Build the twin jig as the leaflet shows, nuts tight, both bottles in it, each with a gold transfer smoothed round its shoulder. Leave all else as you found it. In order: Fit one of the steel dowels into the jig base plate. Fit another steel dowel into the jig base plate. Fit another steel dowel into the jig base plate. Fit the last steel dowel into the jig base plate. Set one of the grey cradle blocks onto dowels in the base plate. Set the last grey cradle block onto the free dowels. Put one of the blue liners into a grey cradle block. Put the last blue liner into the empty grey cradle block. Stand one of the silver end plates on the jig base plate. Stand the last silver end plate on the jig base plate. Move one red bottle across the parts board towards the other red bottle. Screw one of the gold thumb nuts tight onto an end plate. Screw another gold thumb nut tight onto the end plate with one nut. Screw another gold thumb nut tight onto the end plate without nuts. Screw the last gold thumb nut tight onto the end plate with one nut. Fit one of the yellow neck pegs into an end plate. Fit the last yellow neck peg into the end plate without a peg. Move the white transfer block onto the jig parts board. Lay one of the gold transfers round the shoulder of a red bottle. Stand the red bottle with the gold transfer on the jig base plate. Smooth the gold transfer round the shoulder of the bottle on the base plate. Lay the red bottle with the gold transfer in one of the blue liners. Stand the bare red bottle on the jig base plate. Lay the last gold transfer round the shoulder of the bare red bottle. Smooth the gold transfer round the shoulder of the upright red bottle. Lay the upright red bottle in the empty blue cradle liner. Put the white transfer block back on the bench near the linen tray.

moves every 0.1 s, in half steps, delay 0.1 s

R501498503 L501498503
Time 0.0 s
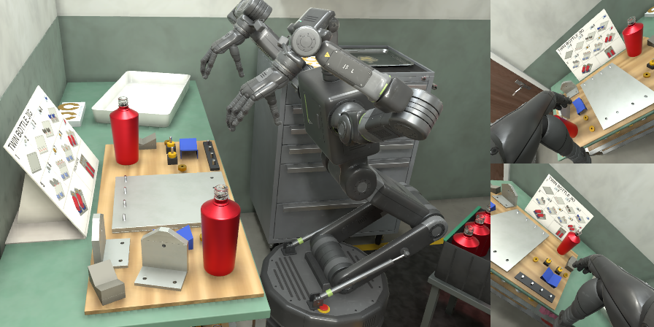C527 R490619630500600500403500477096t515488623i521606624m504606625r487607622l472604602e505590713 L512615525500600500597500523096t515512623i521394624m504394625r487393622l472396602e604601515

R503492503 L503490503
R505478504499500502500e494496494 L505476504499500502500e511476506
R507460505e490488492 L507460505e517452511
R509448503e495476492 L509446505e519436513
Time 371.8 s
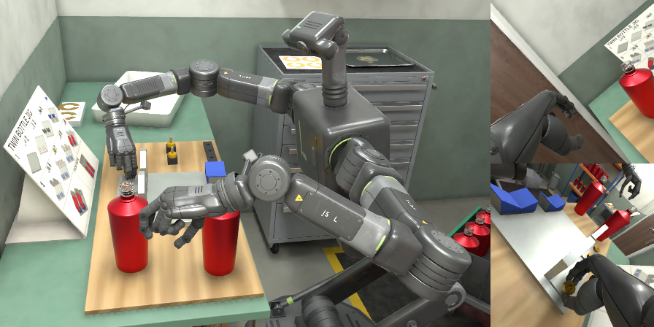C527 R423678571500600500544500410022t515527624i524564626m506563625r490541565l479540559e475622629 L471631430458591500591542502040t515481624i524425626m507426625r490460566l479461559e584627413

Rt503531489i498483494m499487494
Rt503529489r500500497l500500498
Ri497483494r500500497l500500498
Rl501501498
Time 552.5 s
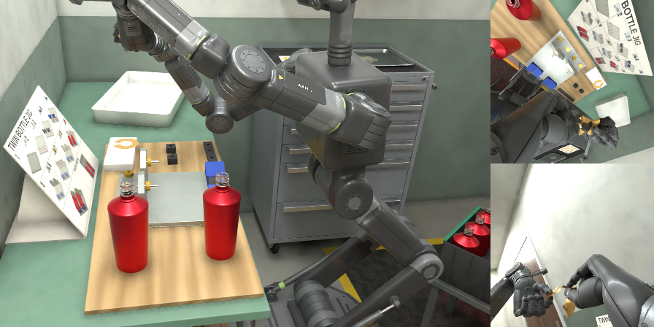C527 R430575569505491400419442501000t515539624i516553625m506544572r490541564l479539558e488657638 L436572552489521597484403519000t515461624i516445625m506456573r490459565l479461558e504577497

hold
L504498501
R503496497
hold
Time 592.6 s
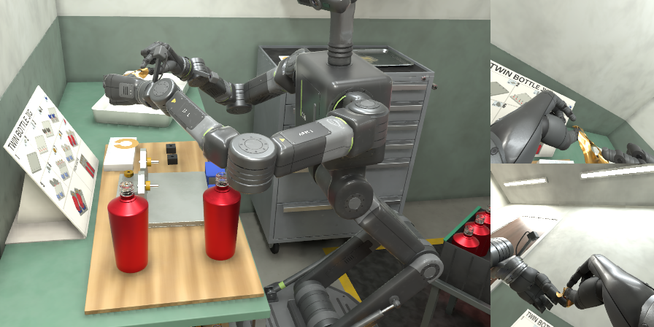C527 R439599574438521424487402484000t515538624i517553625m507544570r490541563l479540557e504654672 L422606565472518594596508527006t515468624i515438625m506456574r490460566l479461560e510614469

L494526483e504514495
L494522470e511510487
L498520459e516506478
L503514452e520498473
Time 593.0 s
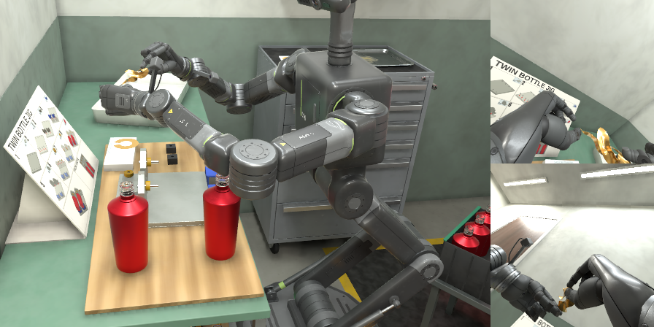C527 R439599574438521424487402484000t515538624i517553625m507544570r490541563l479540557e504654672 L420611560472518594596509527006t515468624i515438625m506456574r490460566l479461560e512616466

L508508448e524490468
L511498453e524484470
L510498465e519486477
L507498481e511490487
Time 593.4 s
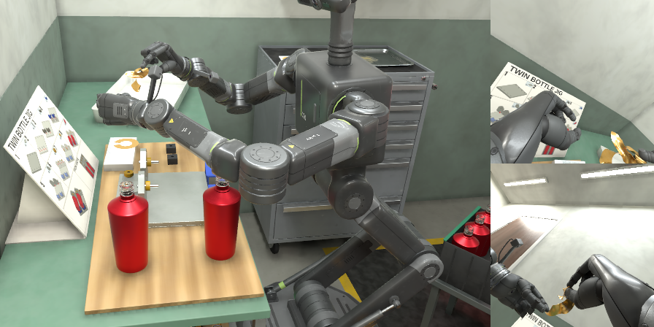C527 R439599573438521424487402484000t515538624i517553625m507544570r490541563l479540557e504654672 L422613550472518594596508527006t515468624i515438625m506456574r490460566l479461560e517614460

Le504494495
hold
hold
hold
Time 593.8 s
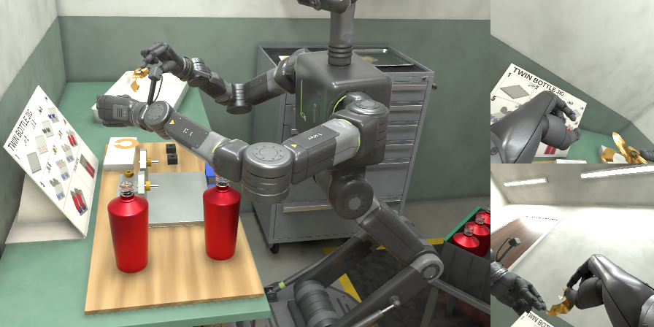C527 R439599574438521424486402484000t515538624i517553625m507544570r490541563l479540557e503654672 L422613549472518594596508527006t515468624i515438625m506456574r490460566l479461560e517613459

hold
hold
hold
hold
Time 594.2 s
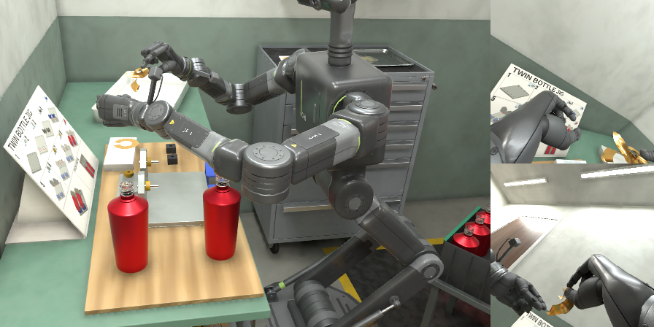C527 R439599573438521424487402484000t515538624i517553625m507544570r490541563l479540557e503654672 L422613549472518594596508527006t515468624i515438625m506456574r490460566l479461560e517613459

hold
hold
L503498499
hold
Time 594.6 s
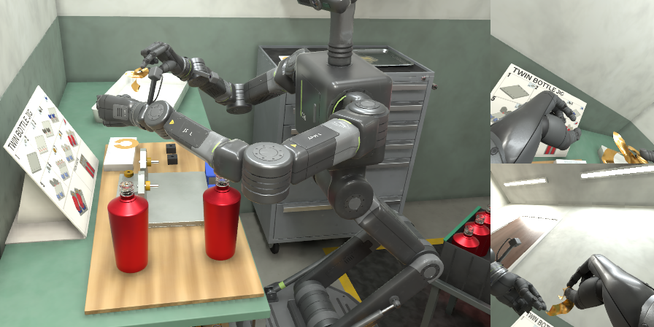C527 R439599573438521424486402484000t515538624i517553625m507544570r490541563l479540557e503654672 L422613550472518594596508527006t515468624i515438625m506456574r490460566l479461560e517613459

hold
hold
hold
hold
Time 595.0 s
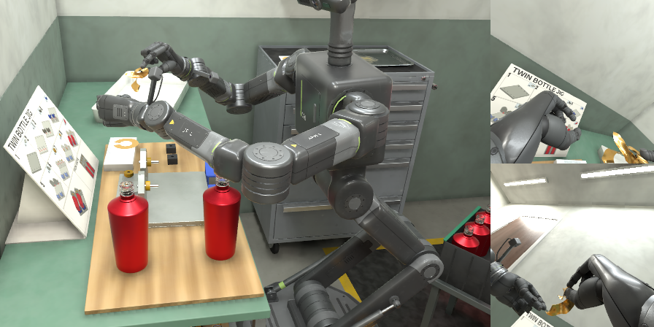C527 R439599573438521424486402484000t515538624i517553625m507544570r490541563l479540557e503654672 L422613549472518594596508527006t515468624i515438625m506456574r490460566l479461560e517613459

hold
hold
hold
hold
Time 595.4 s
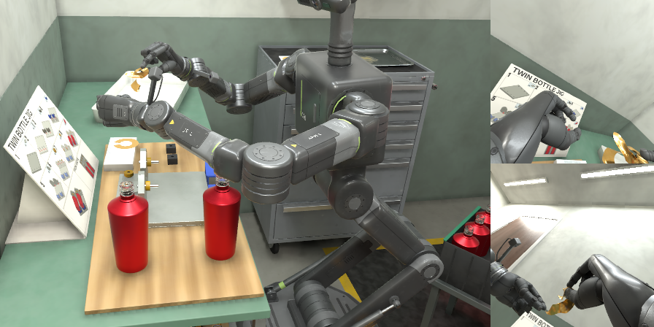C527 R439599573438521424486402484000t515538624i517553625m507544570r490541563l479540557e503654672 L422613549472518594596508527006t515468624i515438625m506456574r490460566l479461560e517613459

hold
hold
hold
hold
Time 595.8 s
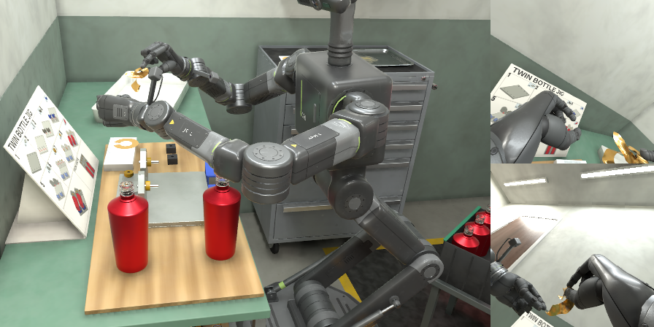C527 R439599573438521424486402484000t515538624i517553625m507544570r490541563l479540557e503654672 L422613549472518594596508527006t515468624i515438625m506456574r490460566l479461560e517613459

hold
hold
hold
hold
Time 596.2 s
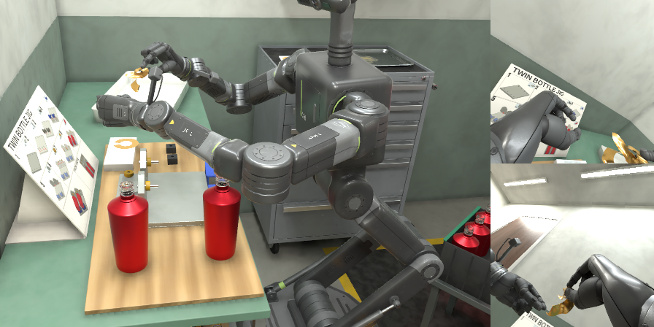C527 R439599573438521424486402484000t515538624i517553625m507544570r490541563l479540557e503654672 L422613549472518594596508527006t515468624i515438625m506456574r490460566l479461560e517613459

hold
hold
hold
hold
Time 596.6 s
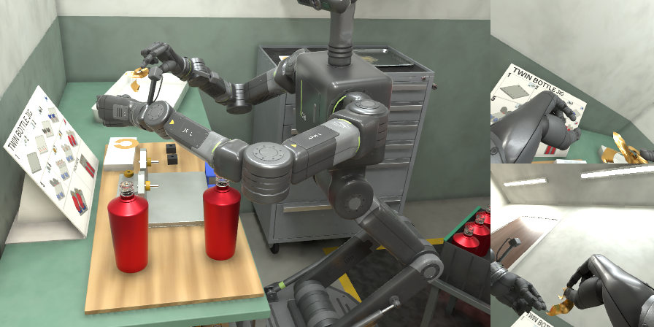C527 R439599573438521424486402484000t515538624i517553625m507544570r490541563l479540557e503654672 L422613549472518594596508527006t515468624i515438625m506456574r490460566l479461560e517613459

hold
hold
hold
hold
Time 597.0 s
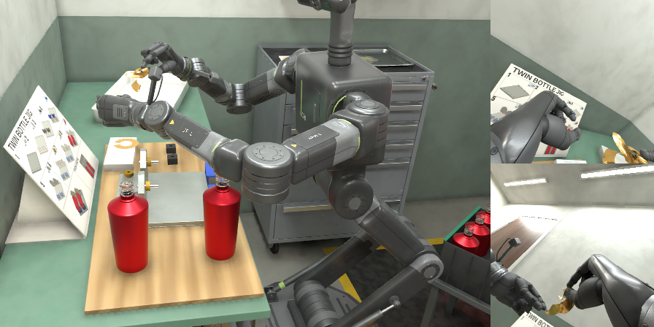C527 R439599573438521424486402484000t515538624i517553625m507544570r490541563l479540557e503654672 L422613549472518594596508527006t515468624i515438625m506456574r490460566l479461560e517613459

hold
hold
hold
hold
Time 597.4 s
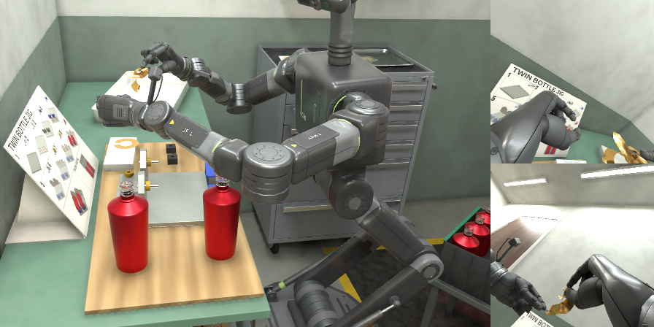C527 R439599573438521424486402484000t515538624i517553625m507544570r490541563l479540557e503654672 L422613549472518594596508527006t515468624i515438625m506456574r490460566l479461560e517613459

hold
hold
hold
hold
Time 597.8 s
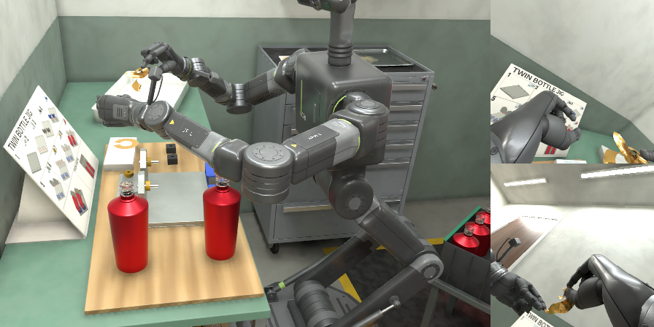C527 R439599573438521424486402484000t515538624i517553625m507544570r490541563l479540557e503654672 L422613549472518594596508527006t515468624i515438625m506456574r490460566l479461560e517613459

hold
hold
hold
hold
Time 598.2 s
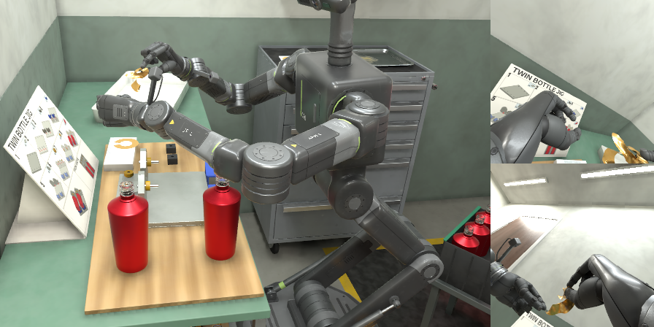C527 R439599573438521424486402484000t515538624i517553625m507544570r490541563l479540557e503654672 L422613549472518594596508527006t515468624i515438625m506456574r490460566l479461560e517613459

hold
hold
hold
hold
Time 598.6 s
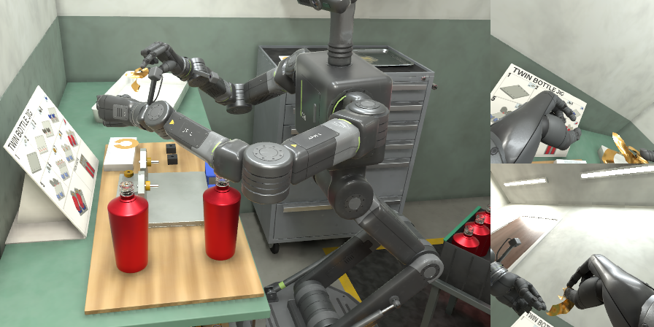C527 R439599573438521424486402484000t515538624i517553625m507544570r490541563l479540557e503654672 L422613549472518594596508527006t515468624i515438625m506456574r490460566l479461560e517613459

hold
hold
hold
hold
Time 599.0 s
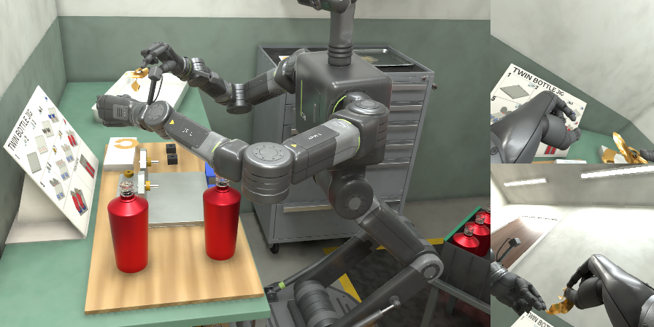C527 R439599573438521424486402484000t515538624i517553625m507544570r490541563l479540557e503654672 L422613549472518594596508527006t515468624i515438625m506456574r490460566l479461560e517613459

hold
hold
hold
hold
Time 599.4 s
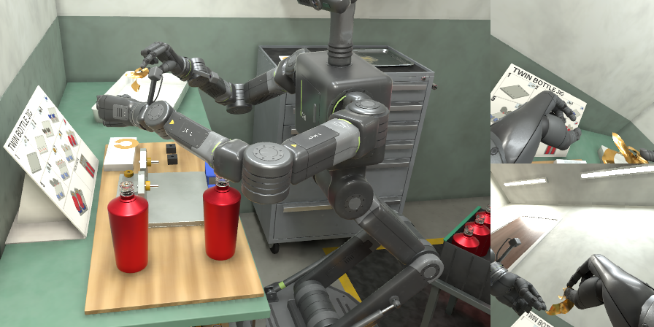C527 R439599573438521424486402484000t515538624i517553625m507544570r490541563l479540557e503654672 L422613549472518594596508527006t515468624i515438625m506456574r490460566l479461560e517613459

hold
R500486500 L504488501505500493500
R496474501 L505480504507498486500
R494468500 L506468506508496477500
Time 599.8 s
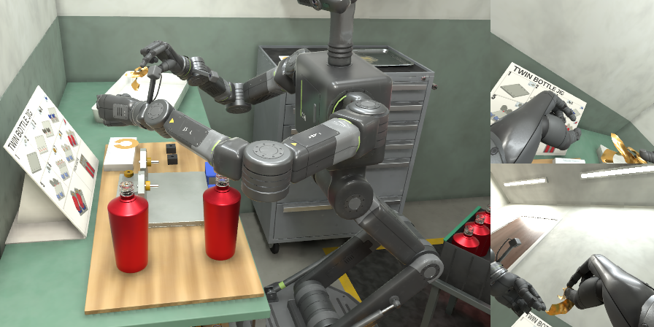C527 R438596573438521424487402484000t515538624i517553625m507544570r490541563l479540557e502652672 L422611550472517595596503528006t515468624i515438625m506456574r490460566l479461560e517610459

R494470500 L506464506510496472500
R496470501 L508458507512496468500e504414508
R496468501 L509458505512494466500e507412511
R496468501 L507456505512494466500
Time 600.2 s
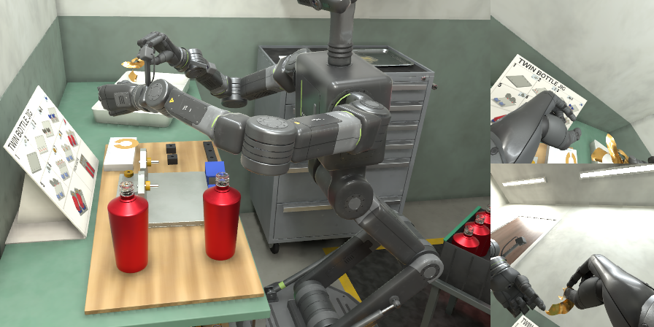C527 R436590574438521424487402484000t515538624i517553625m507544570r490541563l479540557e499647672 L423603551472515595593479530006t515468624i515438625m506456574r490460566l479461560e517594461

R494470500 L506458506512494466500
R494470500 L507462509514496467500
R494468500 L508466507514496467500
R496472501 L508472507512496466500e495482515
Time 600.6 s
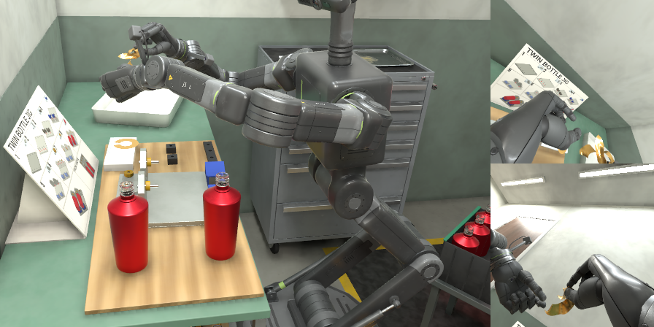C527 R434584574438521424486402484000t515538624i517553625m507544570r490541563l479540557e495642672 L424595553472512595583454530006t515468624i515438625m506456574r490460566l479461560e518586464

R496476499 L510476508512496466500e495482515
R500484500 L510482508514496467500e493488514
L508484507514496467500
L508488507513496464500
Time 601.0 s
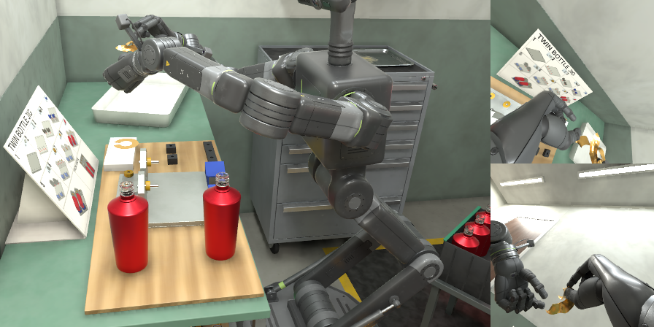C527 R434582574438521424486402484000t515538624i517553625m507544570r490541563l479540557e494639672 L425591555472510595568432527006t515468624i515438625m506456574r490460566l479461560e516583467

L508484507514496467500
L508484507514494467500
L508484507514494467500
L508484507512496468500
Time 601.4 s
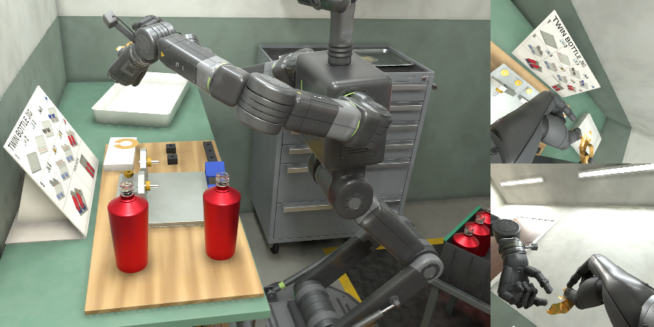C527 R434581574438521424486402484000t515538624i517553625m507544570r490541563l479540557e494639672 L426588556470507595548415521006t515468624i515438625m506456574r490460566l479461560e514581470

L509484505512496468500
L508484507513496469500
L507486505513496471500
L507490505509498476500
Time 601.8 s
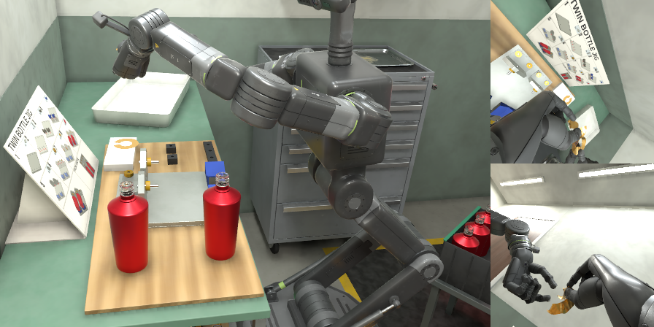C527 R434581574438521424486402484000t515538624i517553625m507544570r490541563l479540557e494639672 L427586558469505595526404514006t515468624i515438625m506456574r490460566l479461560e512580474

L506492502505498485500
L504494501503498492500
L503496499501498496500
hold
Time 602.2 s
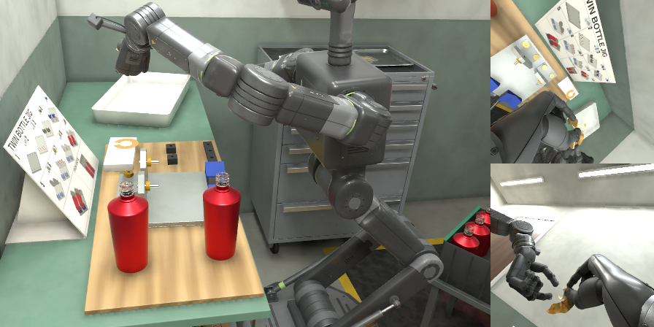C527 R434581574438521424486402484000t515538624i517553625m507544570r490541563l479540557e494639672 L427585559468505595518402512006t515468624i515438625m506456574r490460566l479461560e511580476

hold
hold
hold
hold
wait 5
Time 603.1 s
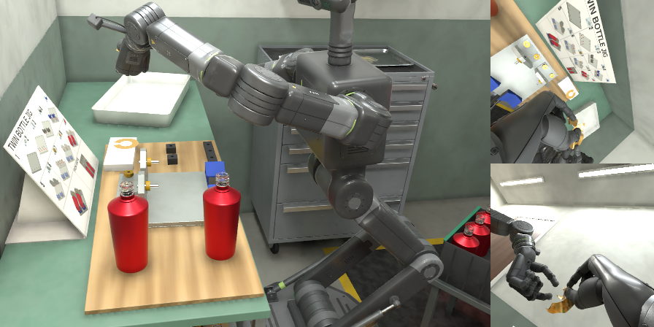C527 R434581574438521424486402484000t515538624i517553625m507544570r490541563l479540557e494639672 L427585558468506595518402512006t515468624i515438625m506456574r490460566l479461560e511580476

hold
hold
hold
hold
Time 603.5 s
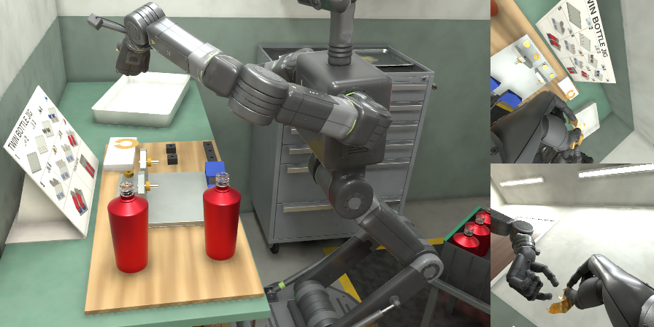C527 R434581574438521424486402484000t515538624i517553625m507544570r490541563l479540557e494639672 L427585558468506595518402512006t515468624i515438625m506456574r490460566l479461560e511580476

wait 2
L500498511e497496509
L497500520e491494518
L496502524e491498518
L494502521e489500519
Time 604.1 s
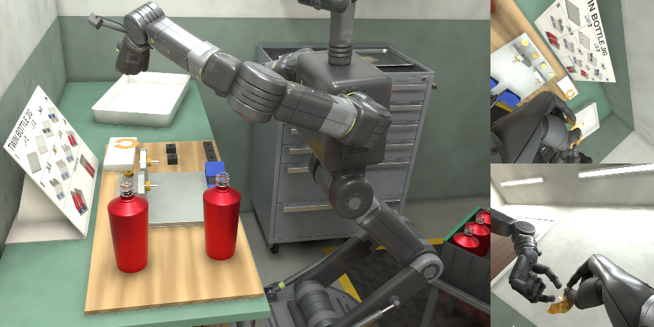C527 R434581574438521424486402484000t515538624i517553625m507544570r490541563l479540557e494639672 L426585562468506595518402512006t515468624i515438625m506456574r490460566l479461560e510579478

L496502516e493500514
L498498512e493502512
L498498510e493500512
L498498510e493500512
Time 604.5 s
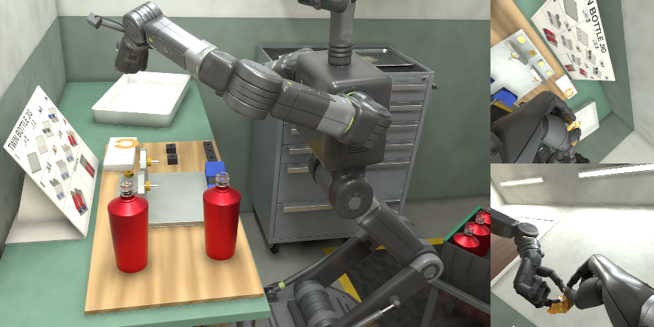C527 R434582574438521424486402484000t515538624i517553625m507544570r490541563l479540557e494639672 L425586565468506595518402512006t515468624i515438625m506456574r490460566l479461560e509579481

L500496506e497500508
Le499500504
hold
hold
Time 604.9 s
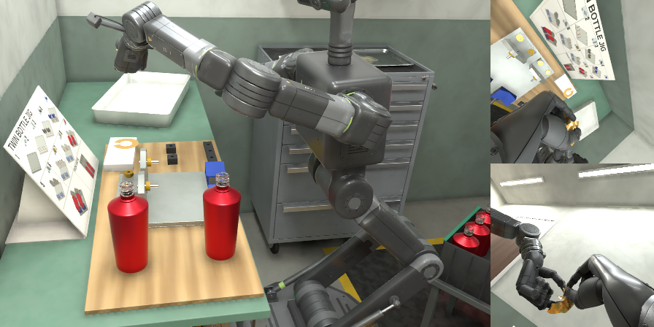C527 R434581574438521424486402484000t515538624i517553625m507544570r490541563l479540557e494639672 L425586566468506595518402512006t515468624i515438625m506456574r490460566l479461560e508579482

hold
Lt500498500i500502500
Lt500496500i501504500
Lt500496500
Lt500496500i500504500
Lt500499500i500501500
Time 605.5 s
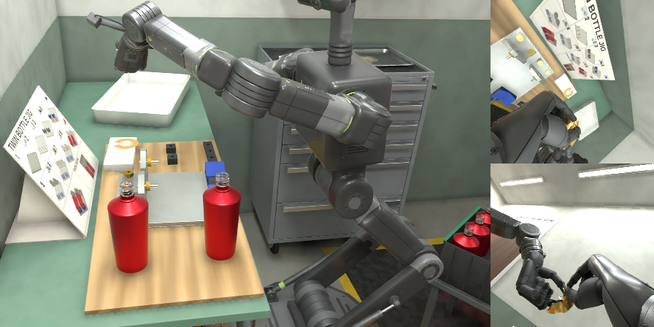C527 R434581574438521424486402484000t515538624i517553625m507544570r490541563l479540557e494639672 L425586566468506595518402512001t515465624i516442625m506456574r490460566l479461560e508579482

Lt500498499i500502499m500500498r500500499l500500499
Lt500501500i500501500m500501500r500500501l501500500
Lt500499500i500502500m500500499r500500499l500500499
Lt500499500m500500498r500500498l500500499
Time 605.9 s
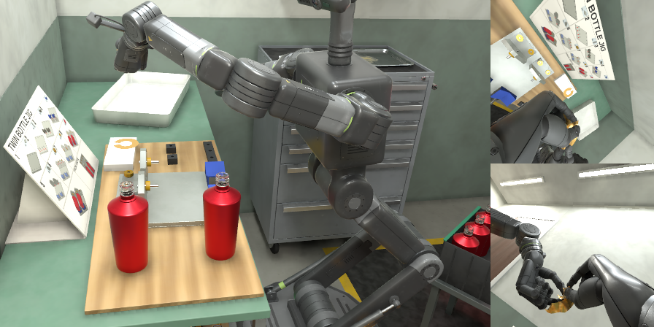C527 R434581574438521424486402484000t515538624i517553625m507544570r490541563l479540557e494639672 L425586566468506595518402512000t515464624i516444625m506457574r490460566l479461559e508579482

Ll500499498
Lt500501500m500500501r500500501l500500501
Lt500499500i500501500m500500501r500500501l500500501
Lm500500499r499500500l500500499
Lr499500498
Lt500500501i500498501m500500502r500500501l501500501
Lm500500502l500500502
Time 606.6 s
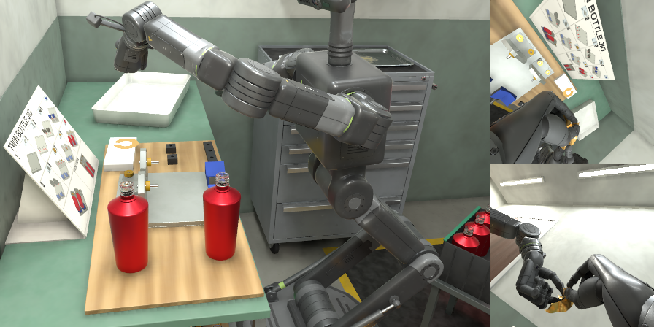C527 R434581574438521424486402484000t515538624i517553625m507544570r490541563l479540557e494639672 L425586566468506595518402512000t515462624i516446625m506456572r490460564l479461558e508579482

Li500498500m500500502
Lr500500501l500500501
hold
hold
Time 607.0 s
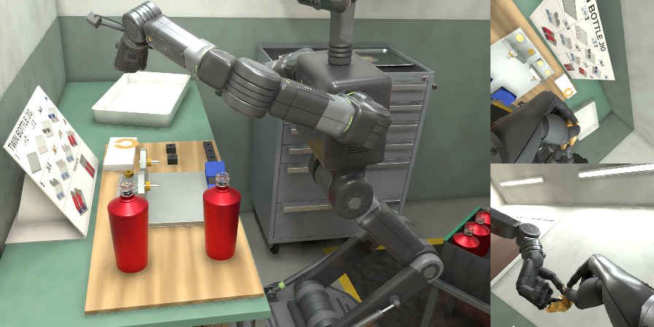C527 R434581574438521424486402484000t515538624i517553625m507544570r490541563l479540557e494639672 L425586566468506595518402512000t515462625i516444625m506456574r490460566l479461560e508579482

hold
L506498494
L510498491
L512498490
L512496490
L510496489
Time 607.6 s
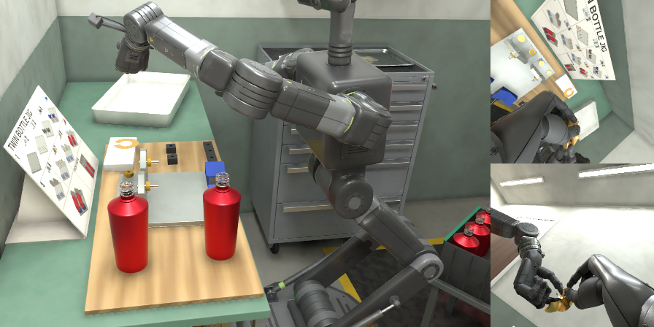C527 R434581574438521424486402484000t515538624i517553625m507544570r490541563l479540557e494639672 L426586565468505594518402512000t515462625i516444625m506456574r490460566l479461560e510579480

L510498489
L510498489
L512498490
L512496491
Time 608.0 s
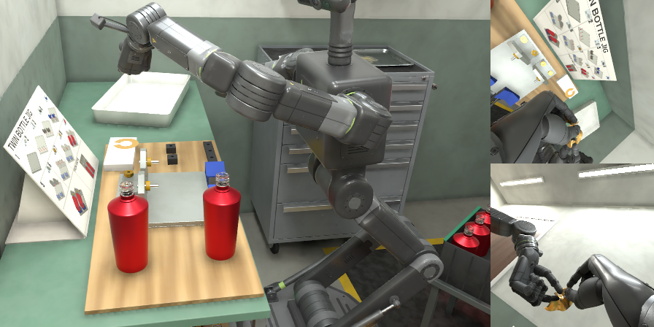C527 R434581574438521424486402484000t515538624i517553625m507544570r490541563l479540557e494639672 L428586563468505594518402512000t515462625i516444625m506456574r490460566l479461560e511579477

L512496491
L510498489
L510498489
L510498491
